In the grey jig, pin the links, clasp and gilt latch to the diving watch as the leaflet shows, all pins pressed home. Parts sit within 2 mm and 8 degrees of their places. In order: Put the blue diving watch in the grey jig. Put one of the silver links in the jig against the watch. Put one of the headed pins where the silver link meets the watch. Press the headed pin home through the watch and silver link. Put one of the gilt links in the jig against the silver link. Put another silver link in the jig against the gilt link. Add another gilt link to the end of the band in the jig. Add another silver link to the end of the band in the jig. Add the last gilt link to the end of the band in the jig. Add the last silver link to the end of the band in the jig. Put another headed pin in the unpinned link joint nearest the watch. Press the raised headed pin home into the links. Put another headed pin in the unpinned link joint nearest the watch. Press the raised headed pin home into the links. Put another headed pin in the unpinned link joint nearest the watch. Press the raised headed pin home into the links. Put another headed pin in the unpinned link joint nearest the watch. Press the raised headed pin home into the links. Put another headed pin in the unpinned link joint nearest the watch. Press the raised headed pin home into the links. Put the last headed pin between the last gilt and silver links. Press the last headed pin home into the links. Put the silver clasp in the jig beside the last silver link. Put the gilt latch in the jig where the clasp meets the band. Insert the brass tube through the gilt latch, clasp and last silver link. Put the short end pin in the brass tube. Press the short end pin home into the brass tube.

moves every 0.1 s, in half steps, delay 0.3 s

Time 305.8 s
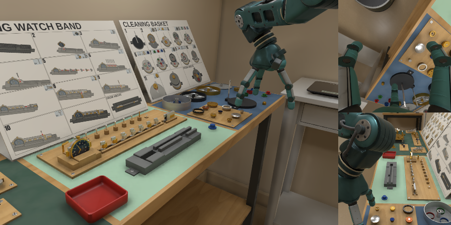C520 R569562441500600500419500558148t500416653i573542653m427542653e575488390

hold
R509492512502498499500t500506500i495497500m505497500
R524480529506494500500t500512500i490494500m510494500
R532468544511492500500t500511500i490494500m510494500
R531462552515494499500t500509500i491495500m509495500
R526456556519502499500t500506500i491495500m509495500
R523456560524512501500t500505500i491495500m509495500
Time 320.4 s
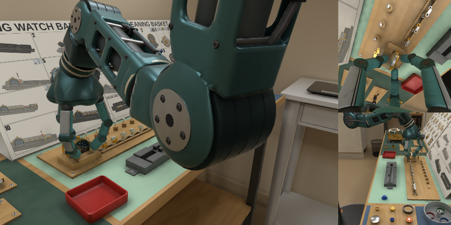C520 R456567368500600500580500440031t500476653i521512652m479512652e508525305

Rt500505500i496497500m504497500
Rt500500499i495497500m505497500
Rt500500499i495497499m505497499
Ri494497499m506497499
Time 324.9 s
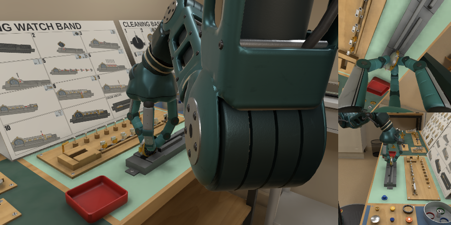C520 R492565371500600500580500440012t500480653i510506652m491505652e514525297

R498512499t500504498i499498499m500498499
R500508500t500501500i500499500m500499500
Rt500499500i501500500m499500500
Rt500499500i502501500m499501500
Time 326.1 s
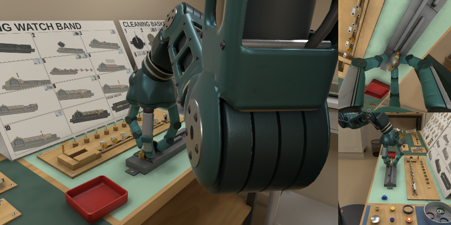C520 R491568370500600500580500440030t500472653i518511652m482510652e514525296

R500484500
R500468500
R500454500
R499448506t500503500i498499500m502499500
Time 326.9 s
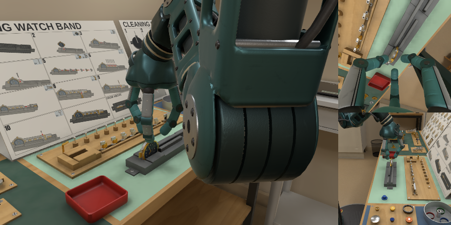C520 R491558372500600501580500440031t500477652i521512652m479512652e514525299

R501508623i496498500m504498500
R499512616t500503499i497498499m504498499
R499520596t500501500i499499500m501499500
R499526572t500502499i497498499m503498499
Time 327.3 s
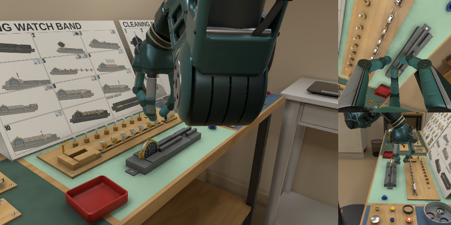C520 R492558399500600499580499440019t500483652i516509652m484509652e511520326

R500522539t500502499i497498499m503498499
R501512513t500499501i500500501m500500501
hold
Rm498501501
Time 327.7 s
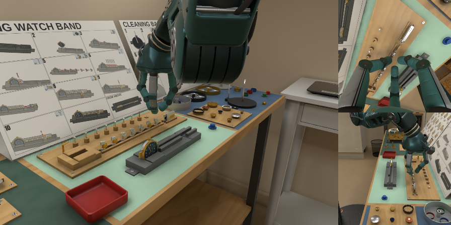C520 R491562414500600499580499440014t500485652i513508652m487508652e511515338

hold
R500502500
R500504500
R500520500
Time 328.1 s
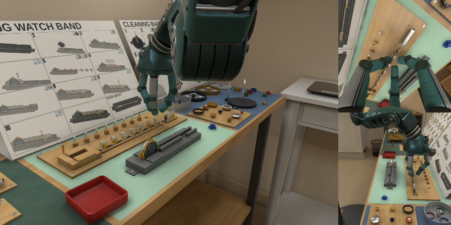C520 R492563415500600500580500440016t500483653i514508653m486508653e511514339

R499534497
R499530497
R500518500
R500508500
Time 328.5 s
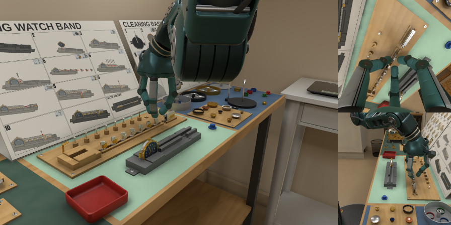C520 R492567415500600500580500440016t500483653i514508653m486508653e511515339

hold
hold
Rt500504500i497498500m503498500
Rt500506500i495497500m505497500
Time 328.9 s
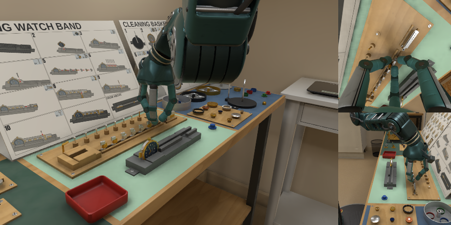C520 R491569415500600500580500440016t500483653i514508653m486508653e511515338

Rt500506500
Rt500506499i495497499m505497499
Rt500502499i498499499m501499499
Rt500502499i497498499m502499499
hold
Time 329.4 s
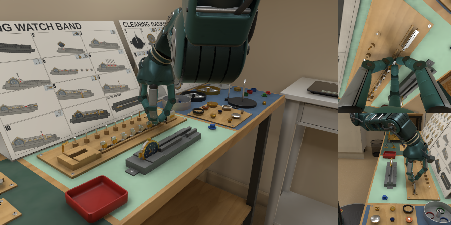C520 R491569415500600500580500440007t500489653i510506653m490506653e511515338

hold
R500492500i498499498
R500484500
R500474500
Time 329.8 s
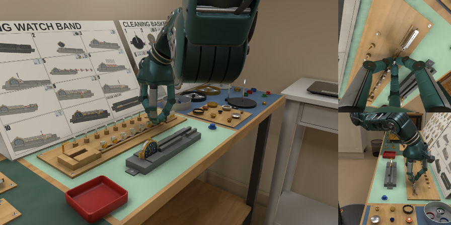C520 R491569415500600500580500440006t500489653i510506653m490506653e511515338

R504470495
R522472475
R542480449
R555488430
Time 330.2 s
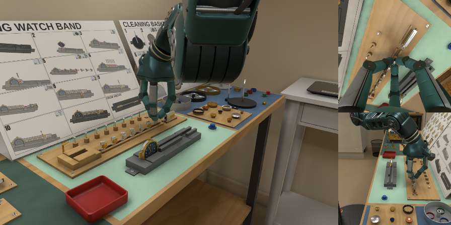C520 R491566415500600500580500440006t500489653i510506653m490506653e511515338

R560494424
R554504432
R541510451
R522510475
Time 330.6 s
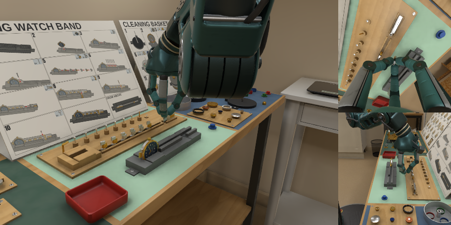C520 R499561406500600501580500440006t500489653i510506653m490506653e514519330

R508508492
hold
hold
hold
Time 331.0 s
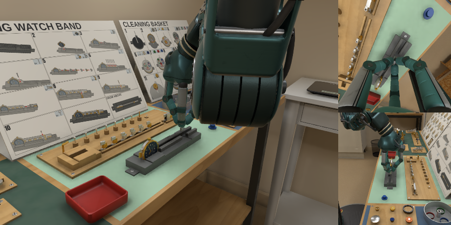C520 R508563394500600501580500440006t500489653i510506653m490506653e516522320

R498510499
R499518497
R495516496
R491508491
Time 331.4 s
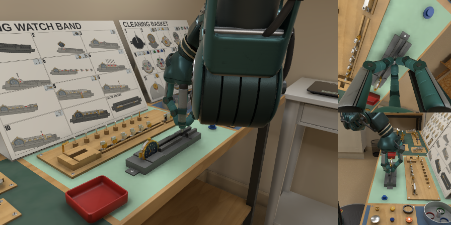C520 R508563394500600500580500440006t500489653i510506653m490506653e516522320

R483502479
R477500468
R471500461
R470500458
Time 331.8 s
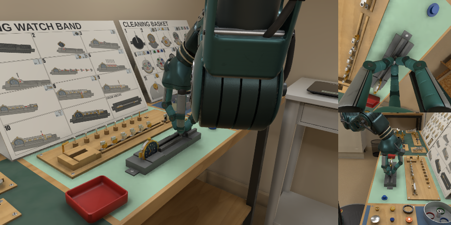C520 R507566393500600500580500440006t500489653i510506653m490506653e515523317

R471500461
R473502466
R482502477
R490502487i499499500
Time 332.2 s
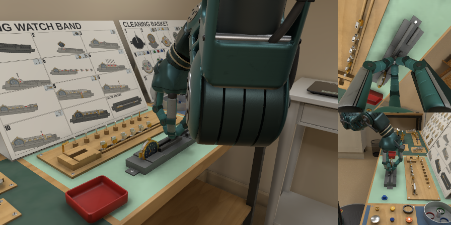C520 R501566385500600500580500440006t500489653i510506653m490506653e514525309

Rt500501500m501500500
Rt500499500i501500500m499500500
R500500500t500498500m499501500
Rt500498500i502501500m498501500
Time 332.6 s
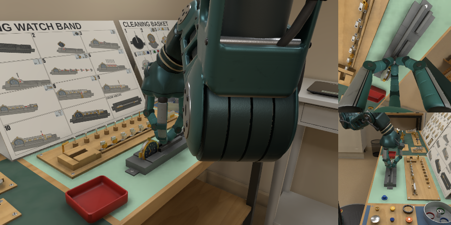C520 R497566381500600500580500440007t500489653i510506653m490506653e514525306

Rt500497500i503501500m497502500
Rt500494500i505503500m495503500
Rt500494499
Rt500496499
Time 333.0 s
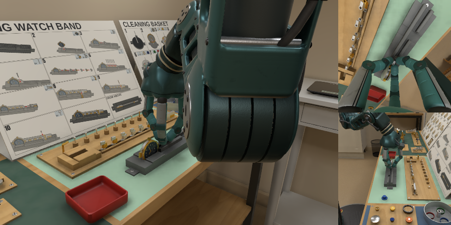C520 R497566381500600500580500440009t500487653i511506653m489507653e514525306

hold
hold
hold
R498502499500476500500t500496500i504502500m496502500
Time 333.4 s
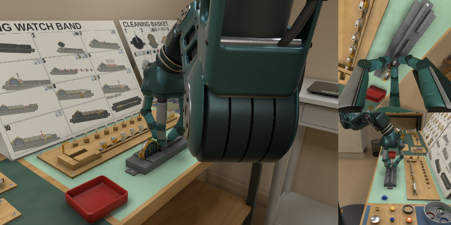C520 R497566381500600500580500440020t500481653i516509653m484509653e514525306

R497502501500450500500
R497502503500440500500
R495504502500446500500
R494504499499466502500
R494504493
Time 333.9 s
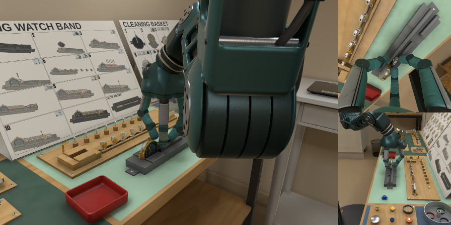C520 R497567380500600500589500455027t500478652i518511653m481511653e514525308

R489502484
R484500478
R487500481
R493500490
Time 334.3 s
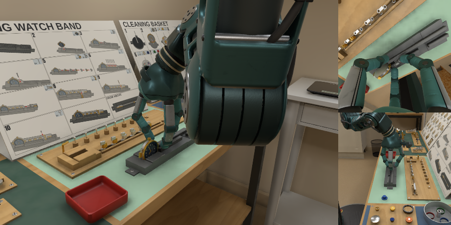C520 R496568380500600500598500480030t500477652i520511653m480512653e514524312

hold
R500500500
hold
hold
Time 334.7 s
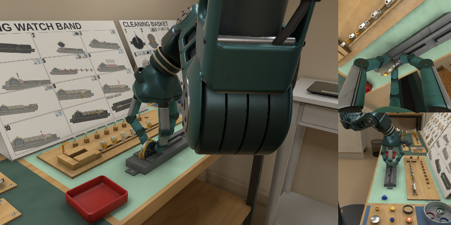C520 R493568377500600500598500480030t500477652i520512653m480512653e513525309

R500486500
R500470500
R500456500m500500499
R494450499t500503500i497498499m504498499
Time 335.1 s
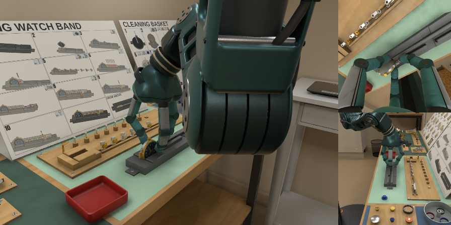C520 R493567377500600500598500480030t500477652i520512653m480512653e513525309

R465462504498498499500t500505500i495497500m505497500
R432482510498496499500t500505500i495497500
R411496513500494500500t500505500i495497500m504498500
R402500514500492500500t500501500i498499499m502499499
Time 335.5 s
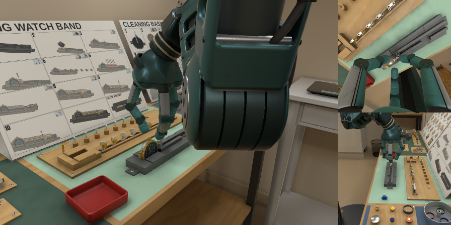C520 R492558377499600500598501480027t500478652i519511653m482511652e513524312

R400504513500492500500t500501500i498499499m502499499
R402506514502492501500t500501499i498499499
R405510513502492501500
R407514512501492503500t500501500
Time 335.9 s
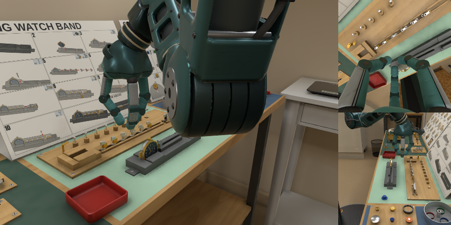C520 R473557380501600499599499485016t500483653i514508652m486508652e507522319

R423522510499494502500
R446524509499496502500
R473518506
R493510501
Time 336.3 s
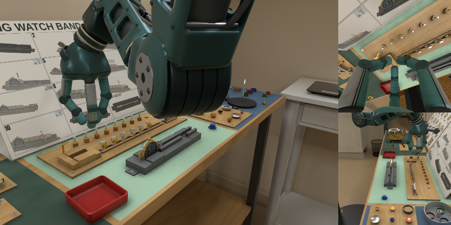C520 R455559382501600500599499490014t500484652i513507652m487508652e501520323

Rt500501500i501500501m500500501
Ri500500501m501500500
R500500500i499500500
Ri501500500
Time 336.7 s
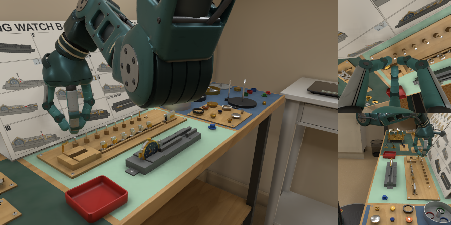C520 R448563383500600499600500491014t500484652i512507652m487508652e497519326

R500504500
R500520500i501500500
R501536498
R501534498
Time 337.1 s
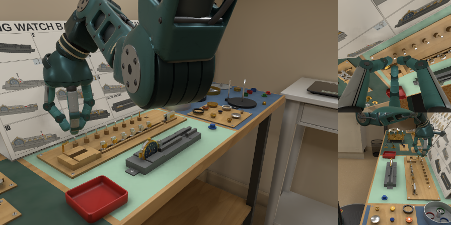C520 R448563383500600500600500491013t500485652i512507652m487508652e498519325

R500522500
hold
hold
Rt500502500i499500501m502499500
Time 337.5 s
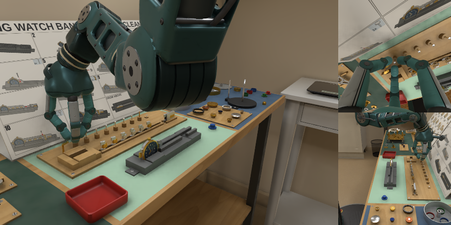C520 R448569383500600499600500491013t500485652i513508652m487508652e498519325

R502502501500498500500t500505500i497498501m503498500
Rm503498500
R500502500500500500500t500505500i496498500m504498500
Rt500505500i496497500m504498500
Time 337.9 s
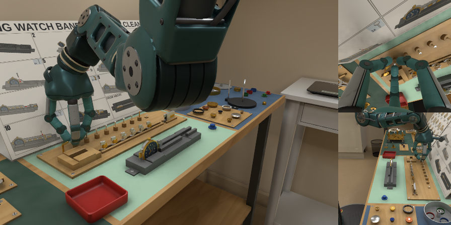C520 R448570383500600500600500492011t500486652i511507652m488507652e498519325

Rt500505500i495497500m504498500
Rt500504500m504498500
Rt500502498i497498497m503498498
Ri497498497
